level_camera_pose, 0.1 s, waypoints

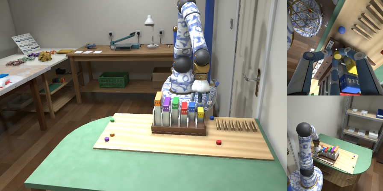R 251 526 1076, -2 99 -10, -18 -11 -98, 22, tips 0 -19 147, 17 9 147, -17 9 147. Base. Camera 596, -2 38 92, 100 5 0
R563631519498599490482489402022t500500500i500500500m500500500 B500500500

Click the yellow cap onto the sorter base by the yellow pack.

R563636519498599490482489402020i499500500m503501499 B501500500
